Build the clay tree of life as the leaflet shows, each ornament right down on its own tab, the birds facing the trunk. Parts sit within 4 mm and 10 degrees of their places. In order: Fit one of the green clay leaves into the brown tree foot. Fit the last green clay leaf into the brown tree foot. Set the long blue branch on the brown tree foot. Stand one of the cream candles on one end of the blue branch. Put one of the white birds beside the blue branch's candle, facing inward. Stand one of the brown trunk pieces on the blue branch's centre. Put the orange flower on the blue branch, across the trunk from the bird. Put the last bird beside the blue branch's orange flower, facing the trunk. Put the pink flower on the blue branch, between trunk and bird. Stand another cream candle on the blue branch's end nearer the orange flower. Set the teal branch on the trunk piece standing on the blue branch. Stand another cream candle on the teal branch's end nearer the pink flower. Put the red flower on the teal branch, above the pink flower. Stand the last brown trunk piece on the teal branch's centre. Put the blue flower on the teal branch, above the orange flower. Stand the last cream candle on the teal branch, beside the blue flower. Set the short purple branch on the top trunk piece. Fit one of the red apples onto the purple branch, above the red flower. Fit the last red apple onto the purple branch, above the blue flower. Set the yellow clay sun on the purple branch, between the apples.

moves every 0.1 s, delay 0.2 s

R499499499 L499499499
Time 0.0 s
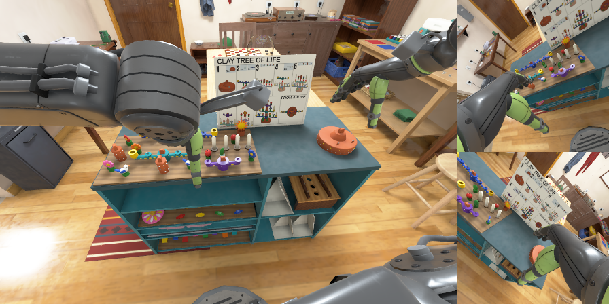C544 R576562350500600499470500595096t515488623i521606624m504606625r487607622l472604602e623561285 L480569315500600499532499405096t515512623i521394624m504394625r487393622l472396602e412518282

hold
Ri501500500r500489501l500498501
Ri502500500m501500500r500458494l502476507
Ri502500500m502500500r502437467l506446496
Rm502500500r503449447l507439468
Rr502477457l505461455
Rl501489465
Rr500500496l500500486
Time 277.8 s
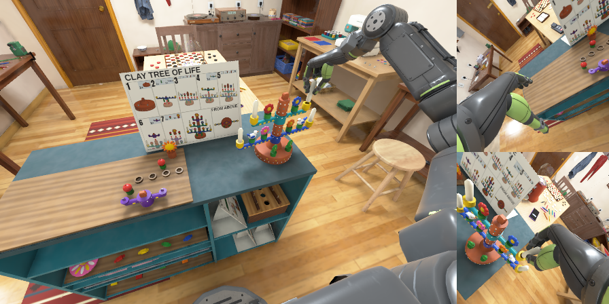C544 R568572396501600501436500577007t514535624i523556625m506558625r490543556l478542551e604550312 L378568286500600500531500405096t515512623i521394624m504394625r487393622l472396602e371553196

R501504499
R500504499
R500504499
R500504499
R500504499
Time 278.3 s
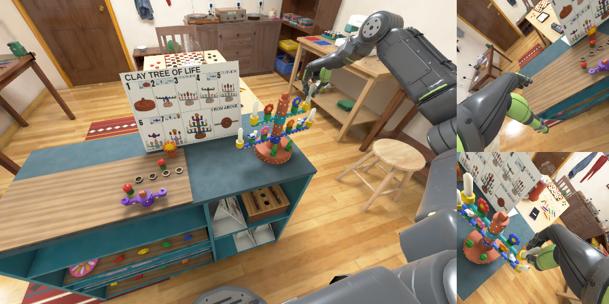C544 R568575397502600502436500577007t514535624i523556625m506558625r490543556l478542551e605551311 L378568286500600500531500405096t515512623i521394624m504394625r487393622l472396602e371553196

R500504499
R500504499
R500503499
hold
hold
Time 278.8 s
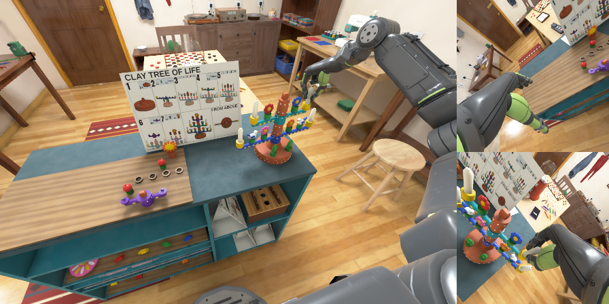C544 R568578396502600502436500577007t514535624i523556625m506558625r490543556l478542551e606552311 L378568286500600500531500405096t515512623i521394624m504394625r487393622l472396602e371553196

hold
Rt501507498i499496499m500496498
Rt499500500i500499500m500499500
Rt500498500i500502500m500502500
Rt500496500i500504500m500504500
Rt501493500i500510500m500508500r500499502l500499501
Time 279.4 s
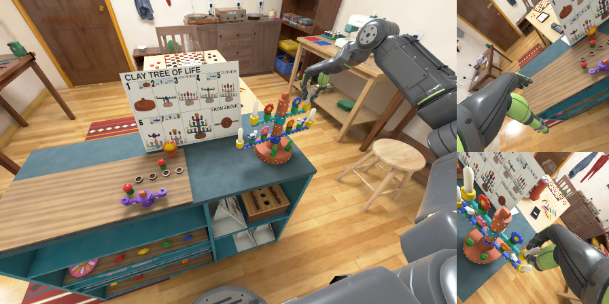C544 R568578396502600502436500577009t514534624i524557626m506559626r490543556l478542551e606552311 L378568286500600500531500405096t515512623i521394624m504394625r487393622l472396602e371553196

Ri500509500m500507500r500497503l501497503
Rt501497500i500505500m500504500r500498506l500499504
Rr500499504l501499503
Rl501500505
Rm500499500r500500502
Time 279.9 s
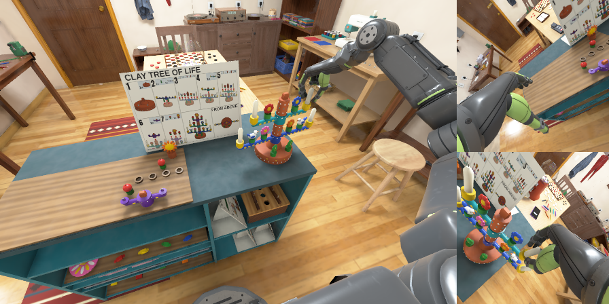C544 R568578396502600502436500577025t515527624i523566625m506567625r490541561l478540555e606552311 L378568286500600500531500405096t515512623i521394624m504394625r487393622l472396602e371553196

R500499500r500500502l500500504
Rr500500502
Rr500500502
R500489499t500488500i500512500m500512500r500500502
R500470498t500483500i500517500m500517500r500500502
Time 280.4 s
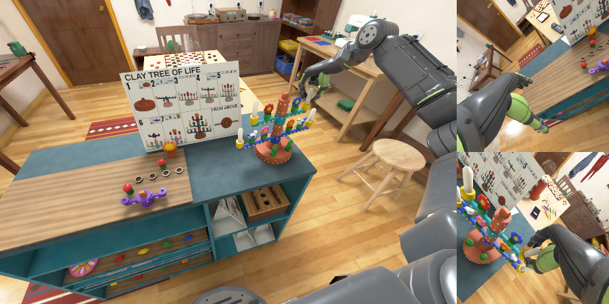C544 R568578397502600502436500577024t515527624i523566625m506566625r490541564l478539559e606552311 L378568286500600500531500405096t515512623i521394624m504394625r487393622l472396602e371553196

R498452497
R496441496
R483448490500501500500e487475509
R463468480499502500500
R450491473499504500500 L500499499
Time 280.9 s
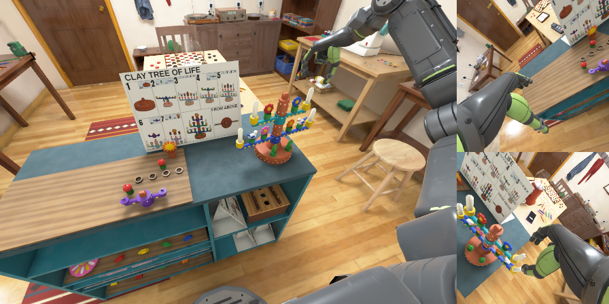C544 R565555395501600502437499578057t515511624i523583625m506583625r490540566l478539560e600543315 L378568286500600500531500405096t515512623i521394624m504394625r487393622l472396602e371553196

R446507471500505500500
R446516471500504500500
R446520471500504500500e497503503
R446520471500504501500
R446520471499505501500
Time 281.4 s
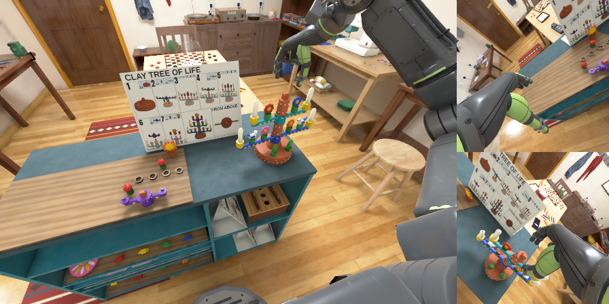C544 R539557381502600501442500582058t515510624i523583625m506583625r490540566l478539560e601544315 L378568286500600500531500405096t515512623i521394624m504394625r487393622l472396602e371553196

R445521471499505501500
R445521472500504500500
R446520472500504500500
R446520471500505501500e467499518
R447520471500505501500e461499518
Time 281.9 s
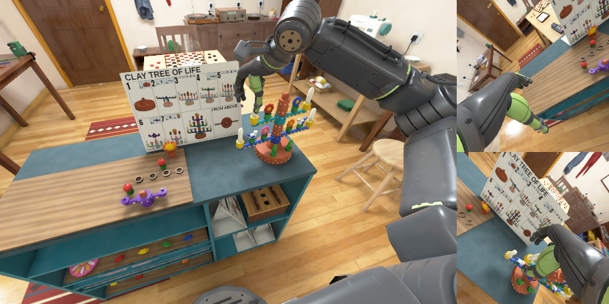C544 R507570364502600501450500586058t515510624i523583625m506583625r490540566l478539560e589546323 L378568286500600500531500405096t515512623i521394624m504394625r487393622l472396602e371553196

R447519472500504501500e457499517
R447520471499504500500
R447520471500505500500
R447521471500505501500
R447521472500504501500
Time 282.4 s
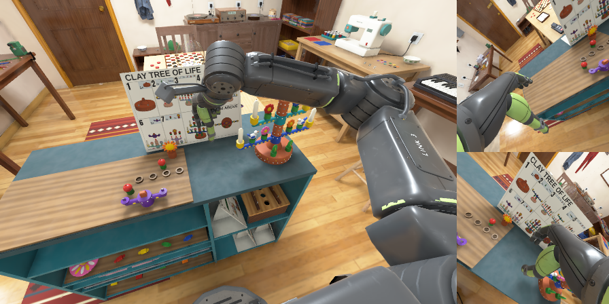C544 R477581348501600500458500591058t515510624i523583625m506583625r490540566l478539560e563546332 L378568286500600500531500405096t515512623i521394624m504394625r487393622l472396602e371553196

R448520472500504501500e439504499
R448521471500504501500e441505495
R450523472501505501500e441509490
R452526474500504501500e444513486
R460531478500503500500e454516486
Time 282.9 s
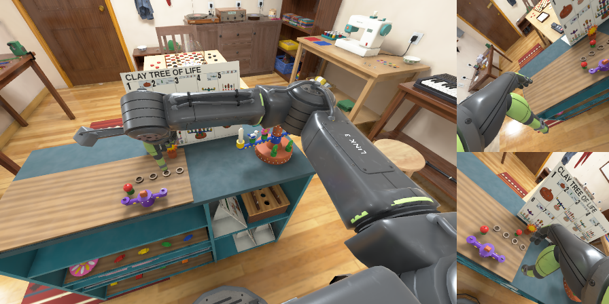C544 R451593334500600500464500593058t515510624i523583625m506583625r490540566l478539560e538549332 L379569286500600500531500405096t515512623i521394624m504394625r487393622l472396602e372553196

R472531484501503501500
R485530491
R495526496
R500518499
R501508500500500500500
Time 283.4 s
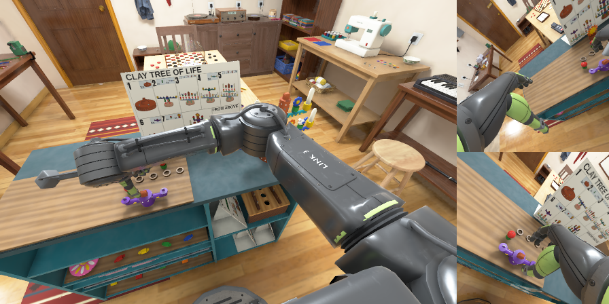C544 R435609325500600500469500595058t515510624i523583625m506583625r490540566l478539560e517557325 L379568286500600500531500405096t515512623i521394624m504394625r487393622l472396602e372553196

hold
hold
hold
hold
hold
hold
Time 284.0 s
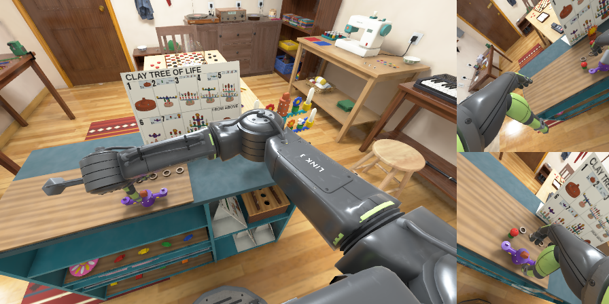C544 R435612325500600500469500595058t515510624i523583625m506583625r490540566l478539560e516560325 L379568286500600500531500405096t515512623i521394624m504394625r487393622l472396602e372553196

R502498500
hold
R502499500
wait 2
R501508499t500502500
R501518499t500507500i500497500m500497500r500500499l500500499
R501522500t500501500i501500500m500499500r500499500l501500500
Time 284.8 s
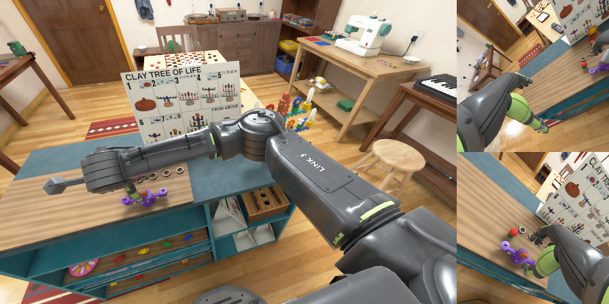C544 R435612325500600500469500595058t515510624i523583625m506583625r490540566l478539560e517560325 L379568286500600500531500405096t515512623i521394624m504394625r487393622l472396602e372553196

R501520500t500505500i500497500m500497500r500500499e501520497
R502516499t500498500i500499500m501500500r500500501e501519497
R502512499
R501506500i500501500m500501500
hold
